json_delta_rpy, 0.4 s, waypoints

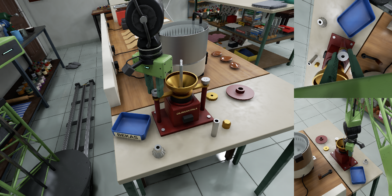R 775 -68 144, 0 0 -100, -78 63 0, 28. Base. Camera 788 -480 461, -8 78 -62, 99 0 -13

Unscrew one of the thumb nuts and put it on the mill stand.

{"arm": {"position": {"x": -0.7, "y": 0.4, "z": 0.1}, "rotation": {"roll": -0.1, "pitch": 0.0, "yaw": 37.9}, "grip": 0.20}, "base": {"forward": 0.0, "left": 0.1, "turn_left": 0.0}}
